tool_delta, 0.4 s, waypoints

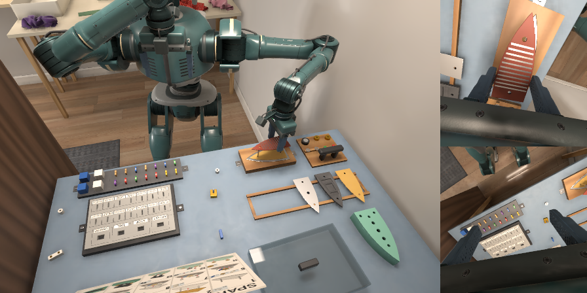R -146 404 650, 0 100 0, 100 0 -3, 110. L 190 645 602, 0 100 -1, -33 1 95, 55. Base. Camera 743, 0 74 67, 100 0 0

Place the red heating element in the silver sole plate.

R500500500 L493509506500500510493 B500500500
